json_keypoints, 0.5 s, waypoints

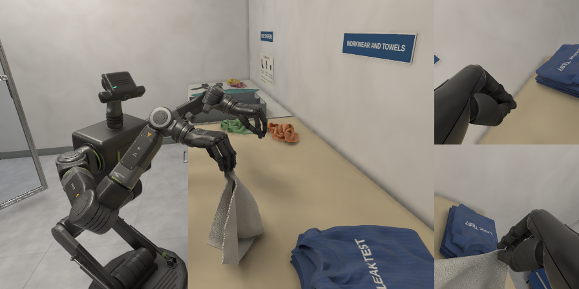R 645 -144 1103, 50 3 -87, 86 5 50, 0, tips 14 39 125, 21 52 126, 3 53 126, -12 47 122, -28 49 109. L 643 112 1103, 50 -2 -86, -86 4 -50, 0, tips 12 -48 121, 21 -46 124, 2 -48 126, -12 -47 122, -28 -49 110. Base. Camera 970 -786 1458, -45 81 -37, 88 46 -6
{"right": {"points": [585.2, -148.3, 1207.1, 636.4, -144.8, 1098.1, 653.7, -143.7, 1108.1], "thumb": [14.1, 38.6, 124.8], "index": [21.3, 51.8, 126.0], "middle": [3.3, 53.1, 126.0], "ring": [-12.3, 47.1, 121.9], "little": [-27.7, 48.8, 108.7]}, "left": {"points": [582.7, 114.0, 1206.5, 634.5, 112.0, 1097.8, 651.8, 111.2, 1107.8], "thumb": [12.1, -48.2, 121.2], "index": [21.0, -45.5, 124.0], "middle": [1.9, -48.0, 126.3], "ring": [-12.3, -47.2, 121.8], "little": [-28.0, -48.9, 109.6]}, "base": [0.0, 0.0, 0.000]}

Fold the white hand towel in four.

{"right": {"points": [585.0, -147.5, 1207.5, 636.1, -144.2, 1098.5, 653.6, -143.1, 1108.6], "thumb": [19.6, 75.6, 105.4], "index": [19.0, 29.7, 115.1], "middle": [4.7, 41.9, 120.3], "ring": [-12.3, 47.3, 121.7], "little": [-27.6, 48.7, 108.7]}, "left": {"points": [582.4, 114.9, 1206.4, 634.3, 112.7, 1097.8, 651.5, 112.0, 1107.9], "thumb": [17.1, -59.6, 115.7], "index": [20.0, -39.4, 120.6], "middle": [4.4, -44.7, 122.3], "ring": [-12.3, -51.2, 121.8], "little": [-27.0, -52.9, 109.6]}, "base": [0.0, 0.1, -0.007]}
